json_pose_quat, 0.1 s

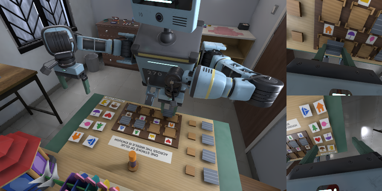R 486 -331 1047, 0 0 -100, 0 -100 0, 110. L 367 85 913, 0 1 -100, 0 -100 -1, 49. Base. Camera 880 101 1434, -74 -22 -64, -30 95 2
{"right": {"position": [0.486, -0.331, 1.047], "rotation": [0.000, -1.000, 0.000, 0.000], "gripper": 0.110}, "left": {"position": [0.367, 0.085, 0.913], "rotation": [0.003, -1.000, 0.002, -0.002], "gripper": 0.049}, "base": [0.000, 0.000, 0.000]}

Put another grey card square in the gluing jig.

{"left": {"position": [0.367, 0.030, 0.913], "rotation": [0.001, -1.000, 0.002, -0.003], "gripper": 0.046}}
